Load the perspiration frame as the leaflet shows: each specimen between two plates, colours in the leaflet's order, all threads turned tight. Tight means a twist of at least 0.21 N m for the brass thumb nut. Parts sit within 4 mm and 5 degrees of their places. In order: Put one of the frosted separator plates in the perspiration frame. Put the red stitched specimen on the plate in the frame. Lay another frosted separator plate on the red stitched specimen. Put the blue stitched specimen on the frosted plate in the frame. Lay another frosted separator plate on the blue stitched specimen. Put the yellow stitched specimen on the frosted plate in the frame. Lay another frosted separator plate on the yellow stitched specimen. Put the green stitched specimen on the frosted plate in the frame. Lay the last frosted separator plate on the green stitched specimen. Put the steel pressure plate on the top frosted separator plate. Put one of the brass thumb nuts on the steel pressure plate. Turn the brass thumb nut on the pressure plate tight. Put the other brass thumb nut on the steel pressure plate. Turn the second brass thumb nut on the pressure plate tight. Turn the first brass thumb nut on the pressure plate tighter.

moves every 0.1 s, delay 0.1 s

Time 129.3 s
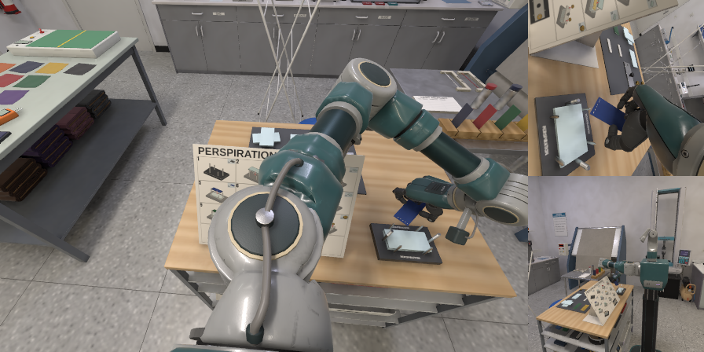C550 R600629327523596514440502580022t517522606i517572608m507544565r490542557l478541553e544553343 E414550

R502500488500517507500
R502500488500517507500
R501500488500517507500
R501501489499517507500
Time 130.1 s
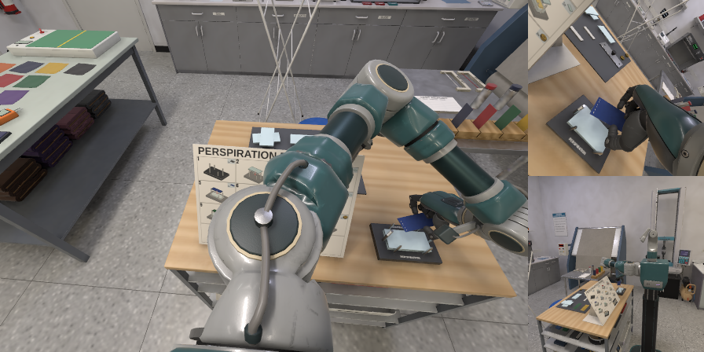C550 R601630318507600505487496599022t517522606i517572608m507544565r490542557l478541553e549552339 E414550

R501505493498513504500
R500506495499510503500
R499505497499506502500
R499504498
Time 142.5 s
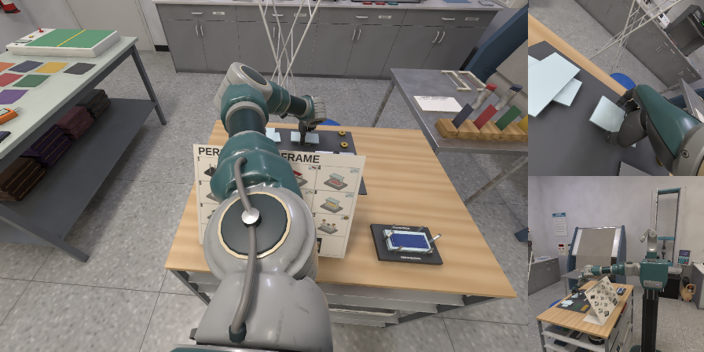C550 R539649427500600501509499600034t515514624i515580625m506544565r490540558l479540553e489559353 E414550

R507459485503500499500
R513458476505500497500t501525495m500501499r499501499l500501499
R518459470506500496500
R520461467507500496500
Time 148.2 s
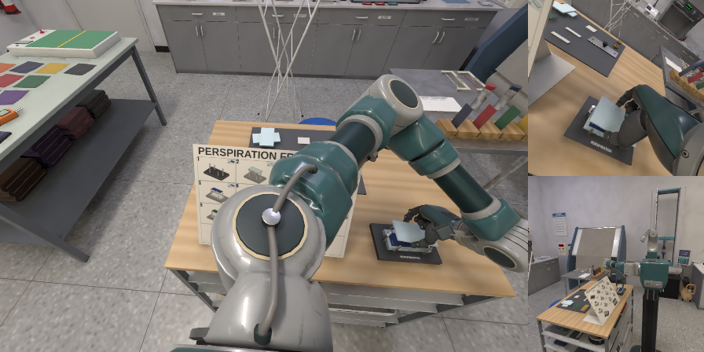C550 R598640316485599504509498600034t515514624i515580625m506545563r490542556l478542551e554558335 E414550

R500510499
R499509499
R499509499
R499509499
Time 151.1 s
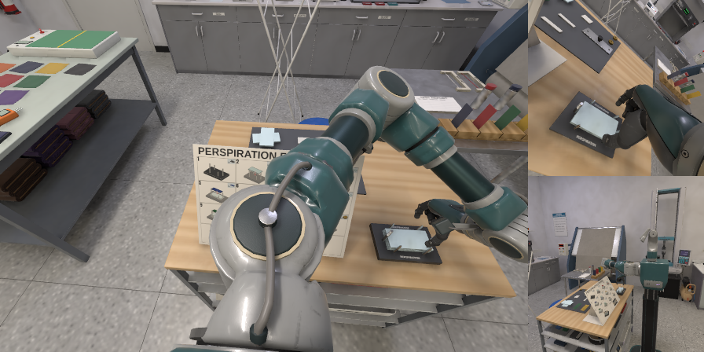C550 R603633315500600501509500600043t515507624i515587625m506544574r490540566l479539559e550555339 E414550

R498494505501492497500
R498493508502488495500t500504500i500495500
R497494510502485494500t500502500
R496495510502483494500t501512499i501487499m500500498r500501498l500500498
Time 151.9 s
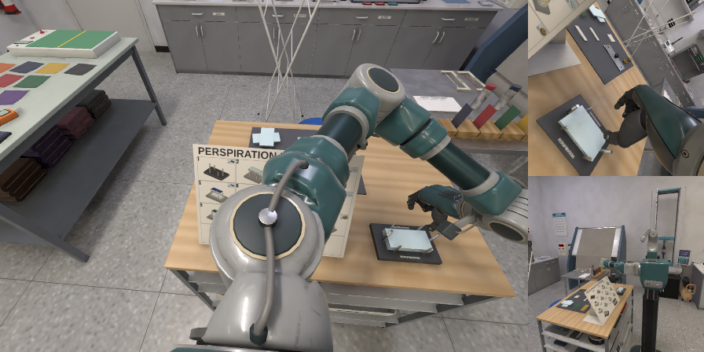C550 R602629324514599508468497595033t515513624i515579625m506544574r490540566l479539559e546554341 E414550

R495497513501482493500
R494498513500483493500
R493498513500483493500
R492498514499483493500
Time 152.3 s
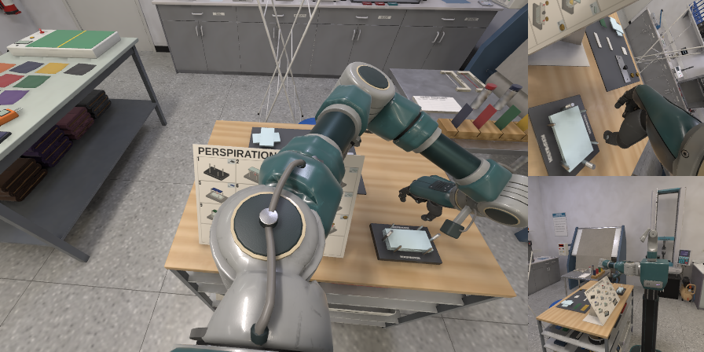C550 R600629330522597513445501583033t515514624i515580625m506544574r490540566l479539560e542555344 E414550

R493498515499483493500
R492498516499483493500
R491498516499483494500
R490498517499483494500
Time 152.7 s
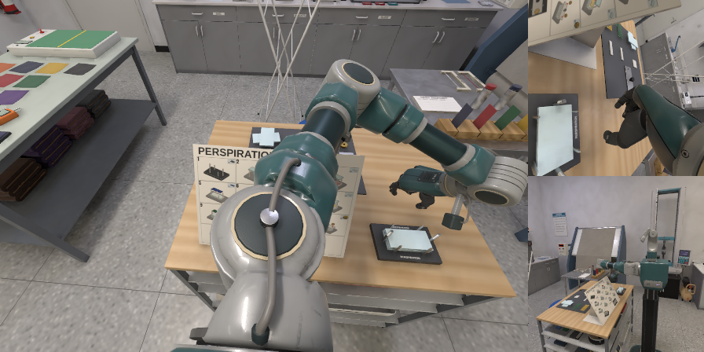C550 R598628337527595517427509567033t515514624i515580625m506544574r490540566l479539560e536554346 E414550

R490498518499483493500
R488498519499482493500
R486498520498482494500
R485499521498482494500
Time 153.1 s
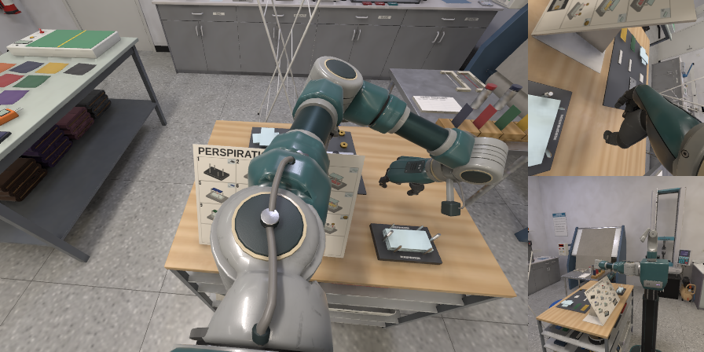C550 R594627345531592523414516549033t515514624i515580625m506544574r490540566l479539560e531554349 E414550

R484499523498483494500
R481499524498483495500
R479499525498482495500
R477500525498482496500
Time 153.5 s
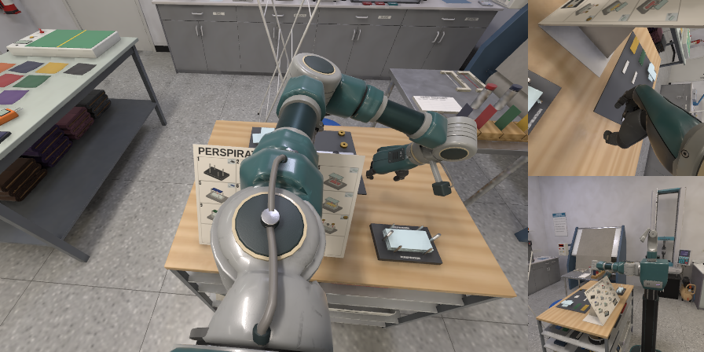C550 R586627356531591529406526522033t515514624i515580625m506544574r490540566l479539560e519554352 E414550

R475500525498482496500
R473500525498482497500
R471500525498482497500
R469500525497482497500
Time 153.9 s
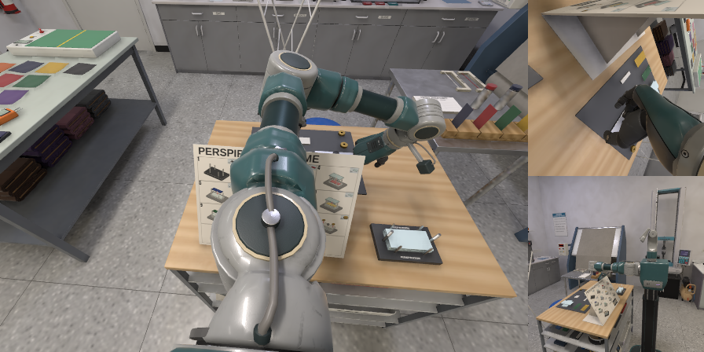C550 R576627367528590534405531496033t515514624i515580625m506544574r490540566l479539560e509553354 E414550

R467501524497482498500
R465501522497482498500
R463502520496482499500
R461502517495482499500
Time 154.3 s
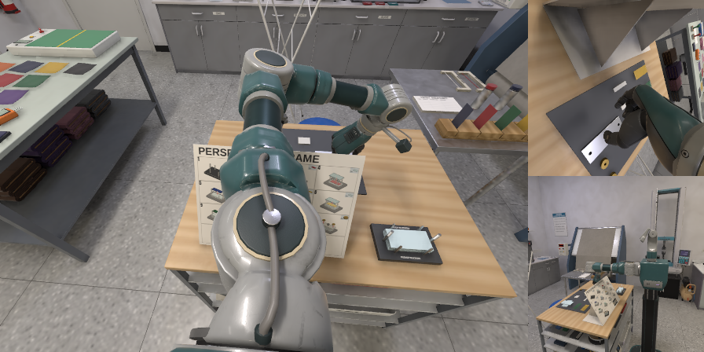C550 R561628377521591536410532470033t515514624i515580625m506544574r490540566l479539560e497552354 E414550

R461503515495482499500e473501499
R461503512494482499500e473502498
R461503509493483499500e474502497
R461503507493483498500e474501496
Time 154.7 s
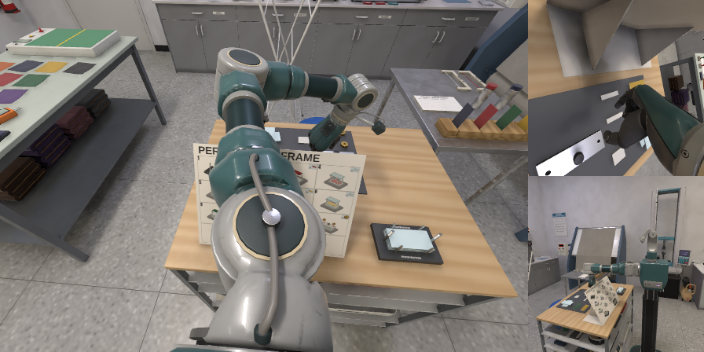C550 R547629382514593533420531448033t515514624i515580625m506544574r490540566l479539560e488552354 E414550

R461504504493483499500e475501495
R462504502493483499500
R463504500492483499500
R463504499492483499500
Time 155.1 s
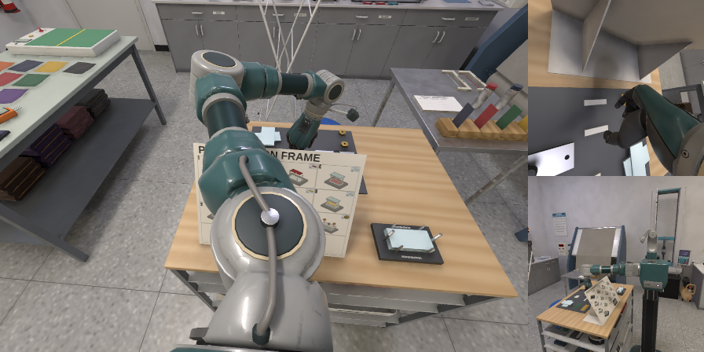C550 R529630384508596525439525425033t515514624i515580625m506544574r490540566l479539560e474552350 E414550

R463504498492483499500
R463505496492484500500
R463505495491484500500e482508492
R464505494491484500500
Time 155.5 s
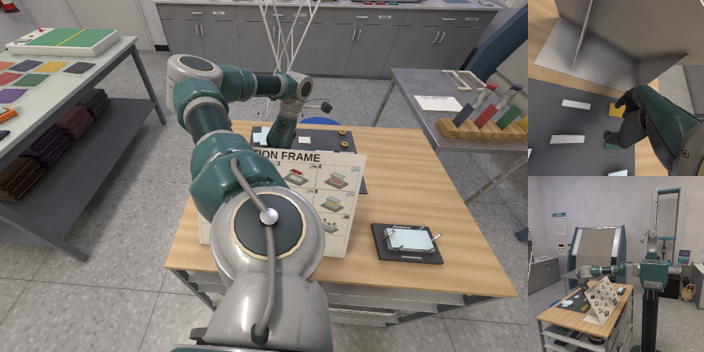C550 R513633383504599515459515410033t515514624i515580625m506544574r490540566l479539560e465553347 E414550

R465506493491483500500
R466507492492484501500
R468507493492485501500
R474507494494488502500
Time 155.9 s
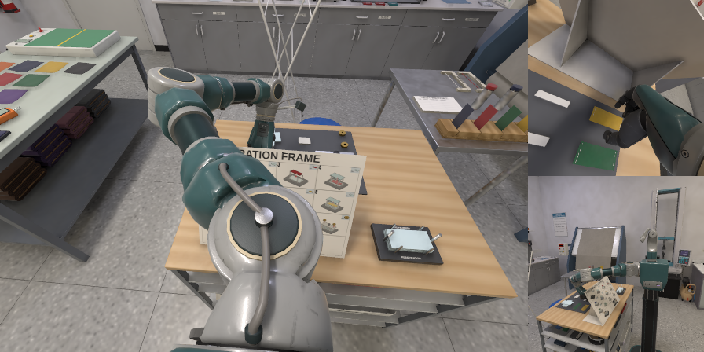C550 R499636380501600504482504402033t515514624i515580625m506544574r490540566l479539560e457556342 E414550

R481507494495491502500
R490505496497495501500
R496503497
R500501498500499500500
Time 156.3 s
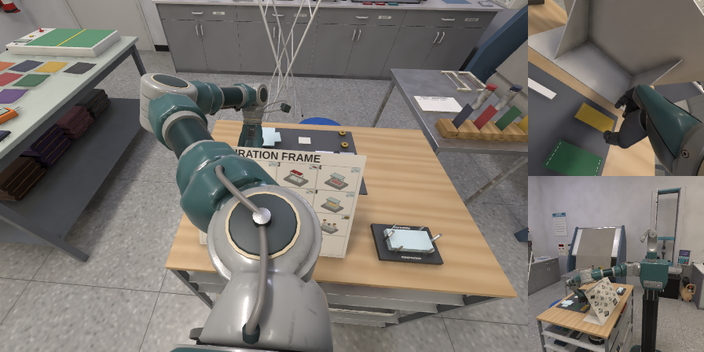C550 R493639378500600499491499400033t515514624i515580625m506544574r490540566l479539560e455557341 E414550

hold
R500500499
hold
R502501499
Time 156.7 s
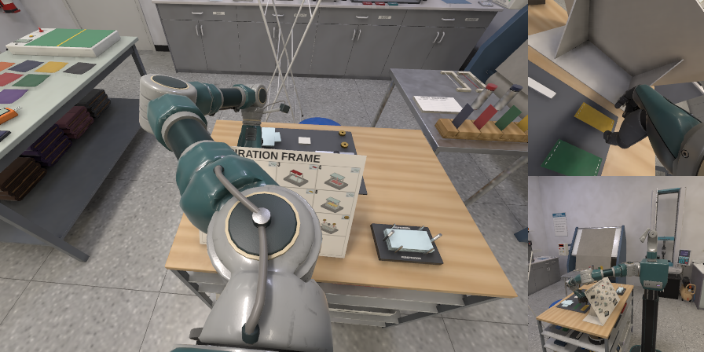C550 R493639378500600499491499400033t515514624i515580625m506544574r490540566l479539560e455558341 E414550

R506511498
R509521497
R509526497
R507525498
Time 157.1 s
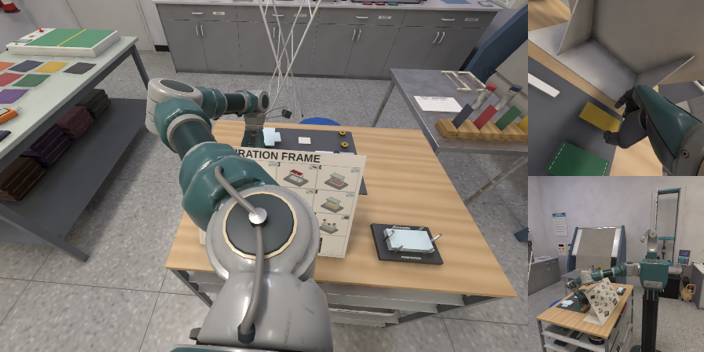C550 R495646378500600499491499400033t515514624i515580625m506544574r490540566l479539560e458561342 E414550

R504519498
R502512498
R501506498
hold
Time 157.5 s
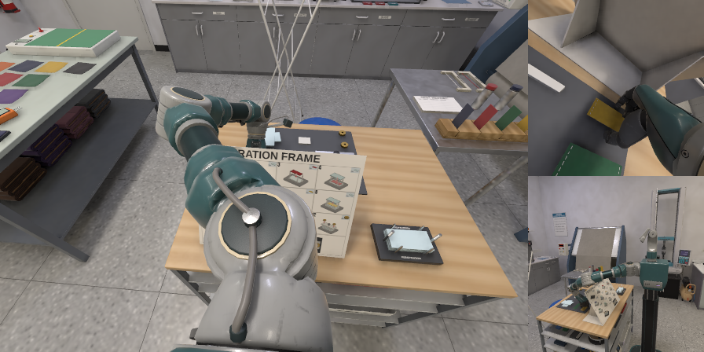C550 R496653378500600499491499400033t515514624i515580625m506544574r490540566l479539560e460565343 E414550

hold
Rt500503500i500497500
Rt500509500i500492500
Rt500503500i500498500
Rt501508499i501494499m500500498r500500498l500500499
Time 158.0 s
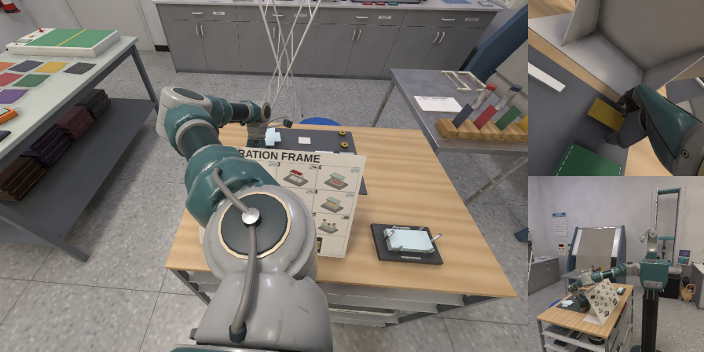C550 R496653378500600499491499400028t515517624i515576625m506544574r490540566l479539560e460565343 E414550

Rt501510499i501492499m500500497r500500497l501500497
Rm500500497
Ri500494499m500500497r500500497
Rt500509499i500493499m500500497r500500497l501500498
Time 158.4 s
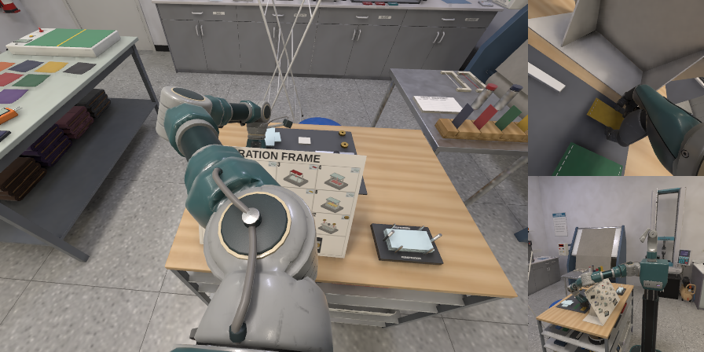C550 R496653378500600499491499400023t515520624i516572625m506544572r490540564l479539557e460565343 E414550

Rm500500497l500500498
R500498498m500500497r500500497l500500498
R500492498t500510499i501492499m500500497r500500497l500500498
R501484499
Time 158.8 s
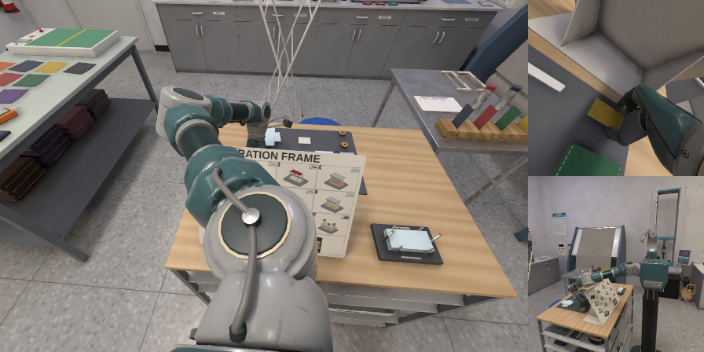C550 R496652378500600499491499400022t515521624i515572625m506544567r490540560l479539555e459564343 E414550

R504475499m500500497r500501497l500501498
R509469500502499499500
R524473503506498497500
R540482506509498496500t501508498m500501498r500501499l500501499
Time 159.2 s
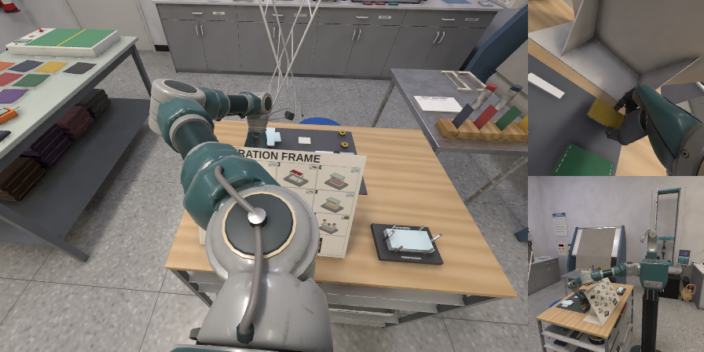C550 R498643378500600500492500400021t515522625i515572625m506544565r490541558l479540552e457560342 E414550

R551489507511497495500
R553491507511497494500
R552492505511497493500r499501499l500501499e512506506
R552493504510498493500e514507506
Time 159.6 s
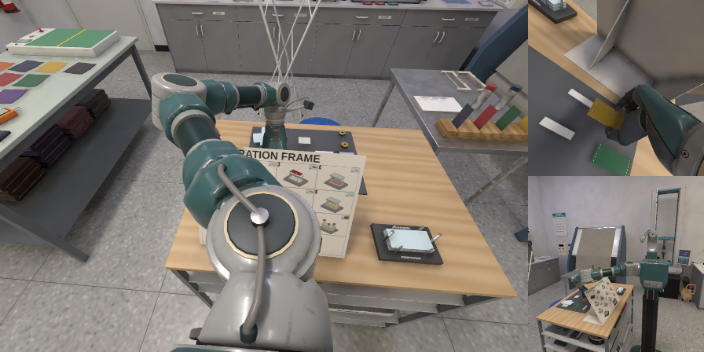C550 R519637382508598516496517401022t515522624i515572625m506545563r490541557l478541552e461559344 E414550

R552493502510498494500
R552493500509499494500
R552494498508499493500
R552494496506499493500
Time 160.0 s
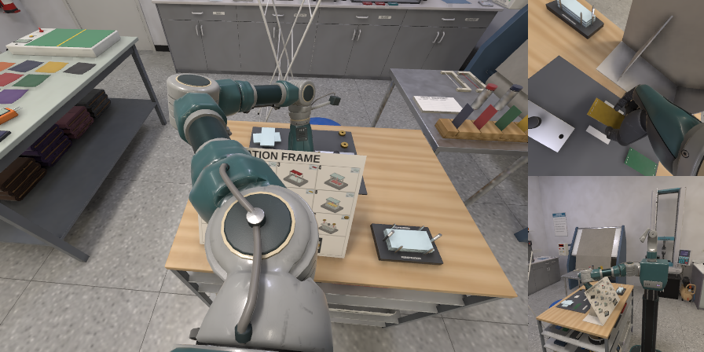C550 R538635384515595528500529404022t515522624i515572625m506545563r490542556l478542551e466560347 E414550

R552494491505500494500
R551494488504501495500
R550494483502501495500
R548495479500502496500
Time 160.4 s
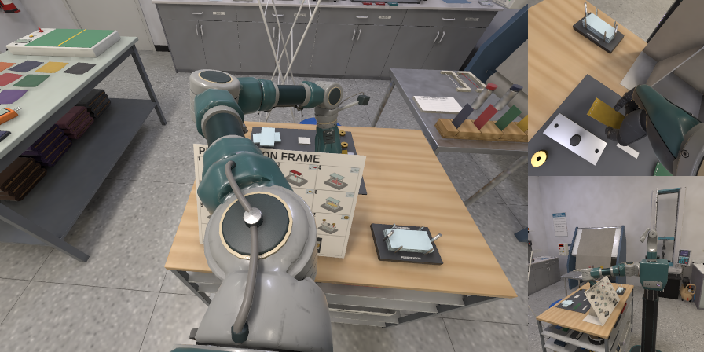C550 R563633381523591536503536407022t515522624i515572625m506545563r490542556l478542551e479559352 E414550

R545495473499502497500
R542495469497503498500
R538495464495503500500
R534496460494503502500
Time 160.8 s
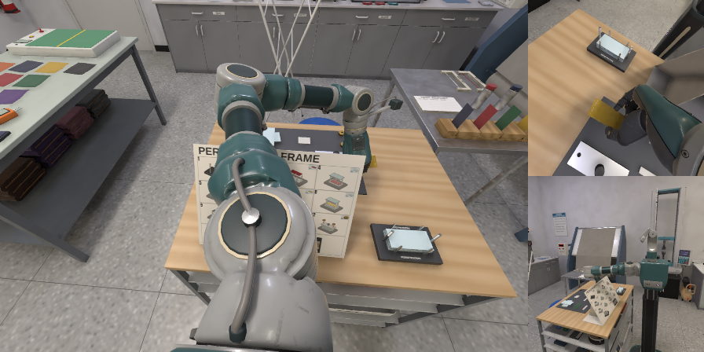C550 R581631369528591532501533406022t515522624i515572625m506545563r490542556l478542551e492557354 E414550

R530496456493503503500
R526497454492502504500
R522498452491502506500
R518498450491502508500
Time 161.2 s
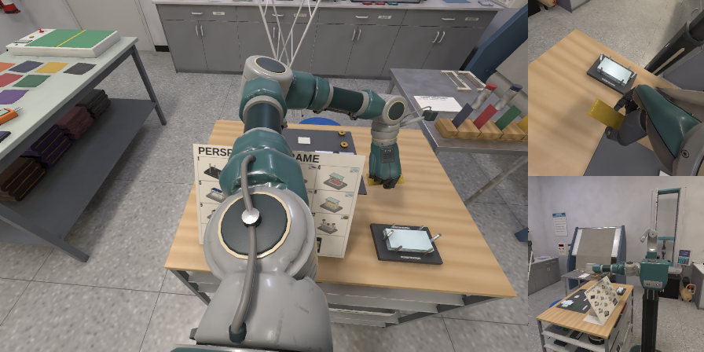C550 R594630351523595522497523403022t515522624i515572625m506545563r490542556l478542551e505555354 E414550

R515499449491502509500
R513499449491501509500
R510501450490501510500
R508503453491501510500e533494493
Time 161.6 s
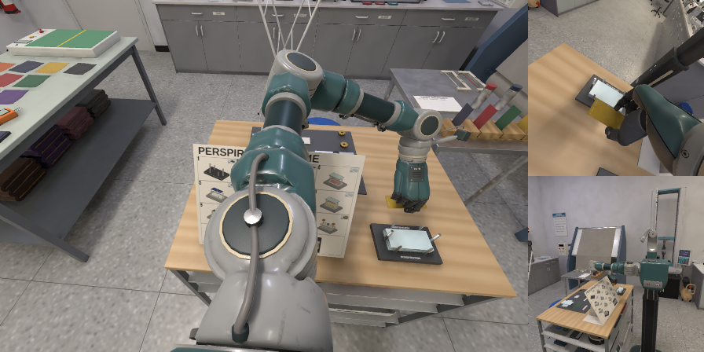C550 R599630332512599510493511401022t515522624i515572625m506545563r490542556l478542551e515553353 E414550

R506505462493501508500e527495493
R503505472495501505500
R500505485497501503500
R499503493498500501500
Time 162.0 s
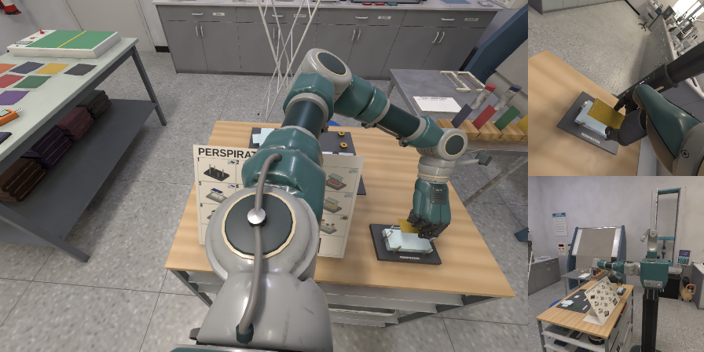C550 R601634315500600500491500400022t515522624i515572625m506545563r490542556l478542551e527552350 E414550

hold
hold
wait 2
Rt499508499r500501500
hold
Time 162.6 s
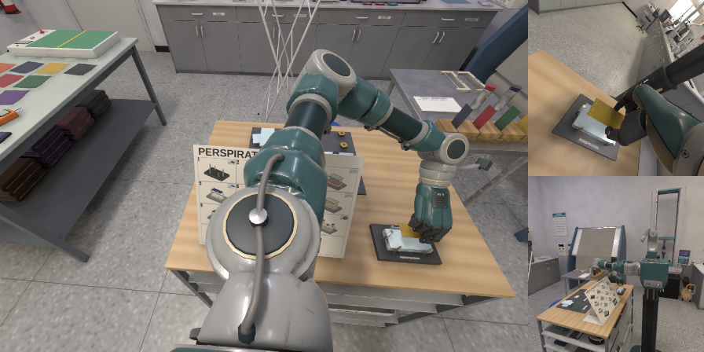C550 R601634314499600498491498400022t515522624i515572625m506545563r490542556l478542551e527552350 E414550

hold
hold
R498510500500499499500
R498520502499499498500
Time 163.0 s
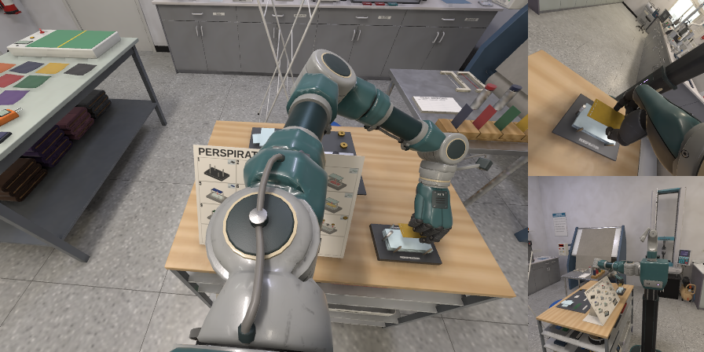C550 R601634314499600498491498400022t514521624i515572625m506545563r490543556l478542551e528552350 E414550

R497524501
R499521500t502509498
R499516499
R499511499t501507499i501494499
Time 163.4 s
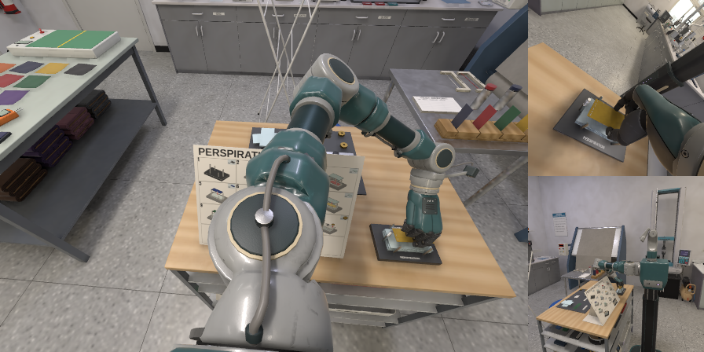C550 R601644315501600497492498400022t514522624i515572625m506545563r490543556l478542551e530555349 E414550

Rt499502500i500498500
Rt499499500i500501500
Rt499498500i500501500
Rt500498500i500502500
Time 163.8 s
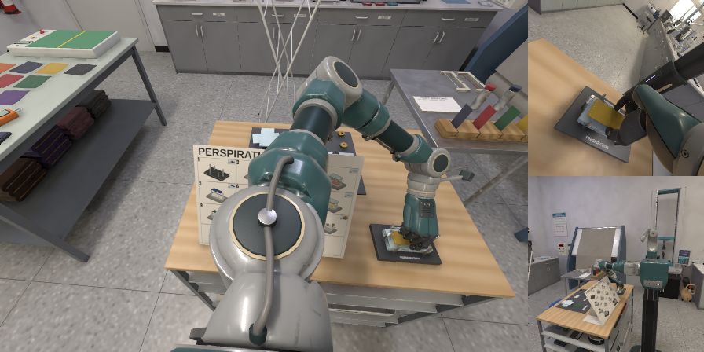C550 R601646315501600497492498400024t514521624i515573626m506545563r490543556l478542551e531555349 E414550

Rt500497500i500502500
Rt500495500i500504500m500500502r500499501l500499501
Rt501496500m500499506r500498504
Rm500498507r500499504l501498505
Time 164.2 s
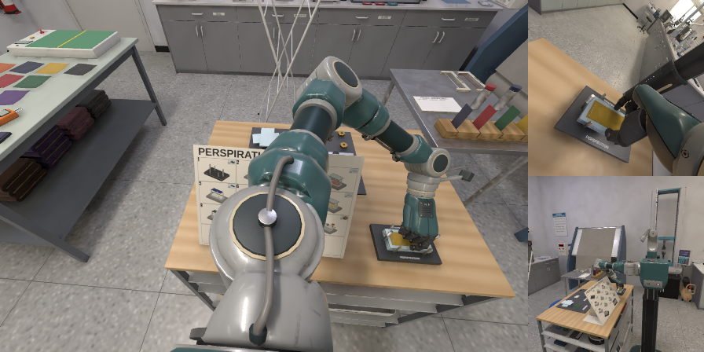C550 R601646315501600497492498400029t514517624i515577626m506545564r490542557l478541551e531555349 E414550

Rm500499507r500499507l501499503
Rm500500506l501499506
Rr500499505
Rr500500502l500499504
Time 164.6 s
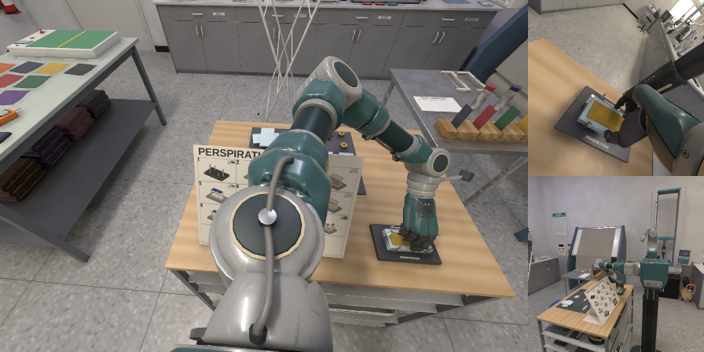C550 R601646315501600497492498400031t515515624i515578626m506543572r490541564l479540557e531555349 E414550

Rm500500501r500500502
hold
R499498499
R499488499
R498476500t500498500i500503500
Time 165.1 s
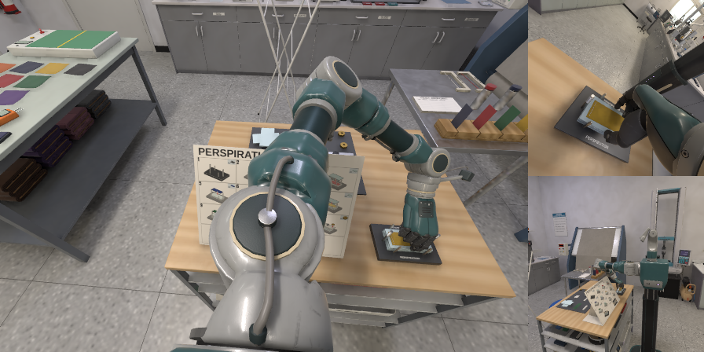C550 R601645315501600498492498400031t515515624i515578626m506543574r490540566l478539559e530554349 E414550

R498467504501501499500t500492500i500508500
R497467511502502497500t500490500i500510500
R496477526505505493500
R493490541508508490500
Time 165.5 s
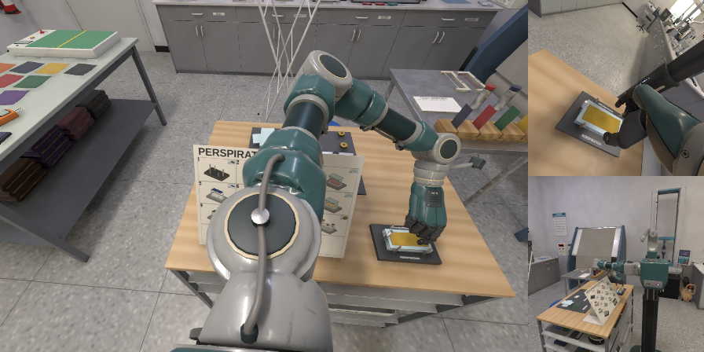C550 R601634317503600499491499400040t515509624i515585626m506543574r490540566l478539559e525553351 E414550

R490498549509510489500
R487501550510511489500
R484503548511512491500
R482504548512512492500
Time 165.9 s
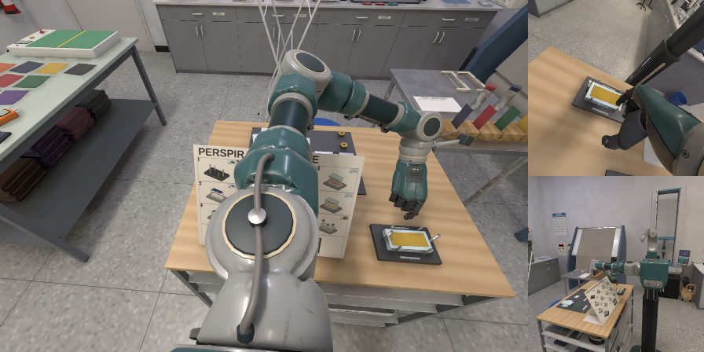C550 R597632339521597510476515404046t515505624i515588626m506543574r490540566l478539559e514553353 E414550

R479505546513512494500
R475505545513512496500
R470505542513512499500
R466506540513512502500e483506500
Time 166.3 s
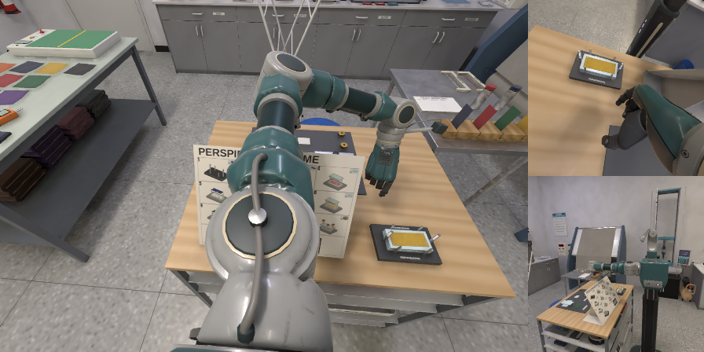C550 R589634360531592522461534414046t515505624i515588626m506543574r490540566l478539559e506554354 E414550

R464506536512513504500
R462505534512513506500
R459505532511512508500
R458505529510512509500
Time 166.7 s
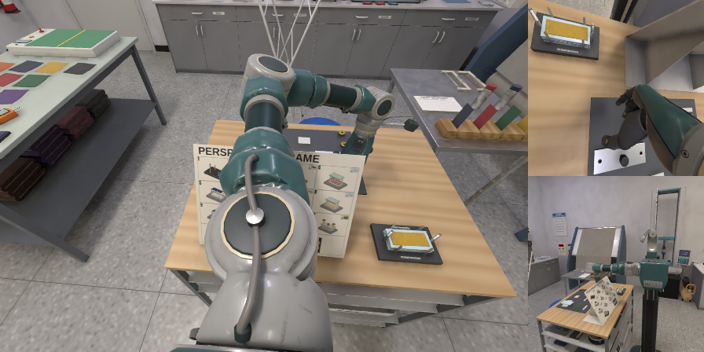C550 R576636374531590530446543428046t515505624i515588626m506543574r490540566l478539559e500555354 E414550

R457505527509512511500
R457504526509512511500
R456503525508512512500
R456502524506512512500
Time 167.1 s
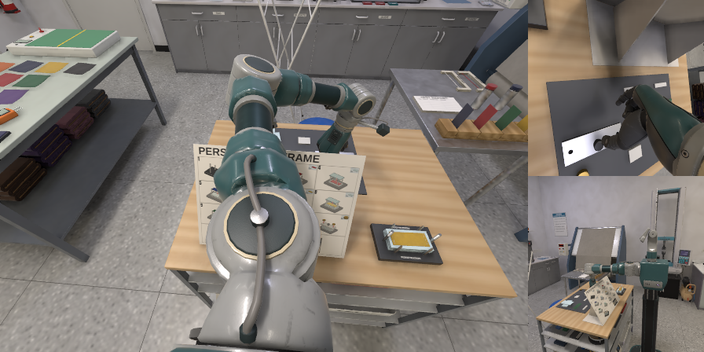C550 R556638388524589538426542447046t515505624i515588626m506543574r490540566l478539559e492555354 E414550

R456502524504512513500
R457502524503513513500
R458501524502513513500
R458500525501513513500
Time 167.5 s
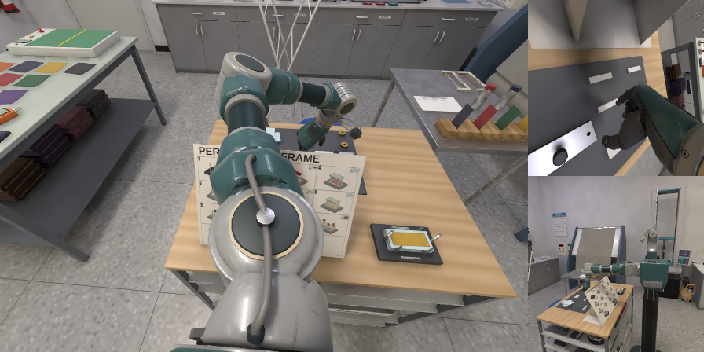C550 R538639399515591539411529464046t515505624i515588626m506543574r490540566l478539559e488553354 E414550

R459498526499513512500e499500499
R460497527497514511500e500501500
R461497528496514510500
R463497529495515510500
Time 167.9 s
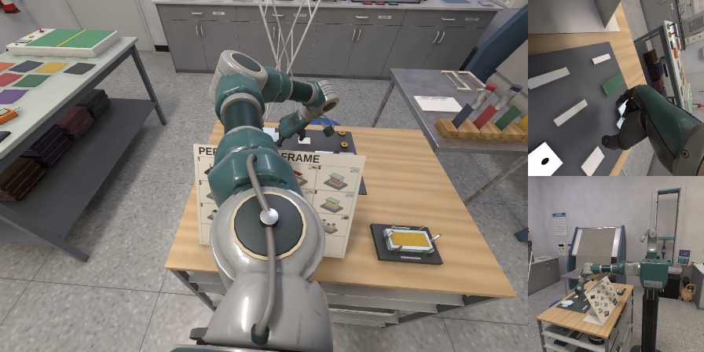C550 R520638410507594534402513482046t515505624i515588626m506543574r490540566l478539559e487553353 E414550

R466496528494514509500
R470496526494513507500
R476496521495511505500
R483497515496508503500
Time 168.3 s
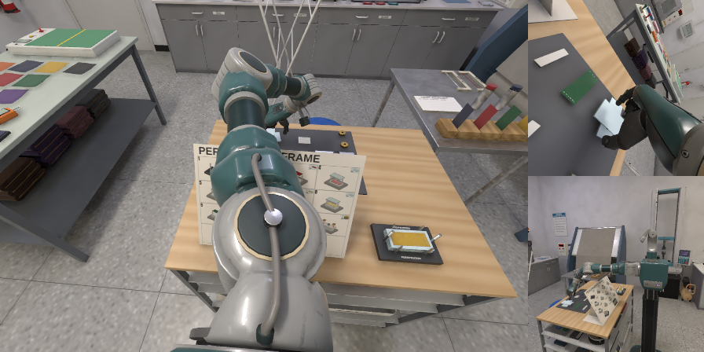C550 R507637422501597524400501501046t515505624i515588626m506543574r490540566l478539559e490553354 E414550

R491498508497505502500
R496500503
R499500500500501501500
R499499498
